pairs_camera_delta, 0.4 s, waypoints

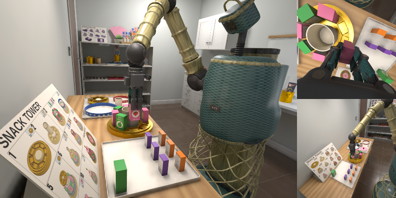R -63 26 748, -5 96 28, 38 27 -89, 31. Camera 400, 5 -96 -29

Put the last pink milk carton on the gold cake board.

position x=-4 y=+27 z=+20 rotation rx=+0.7 ry=+3.3 rz=+1.3 grip=-2
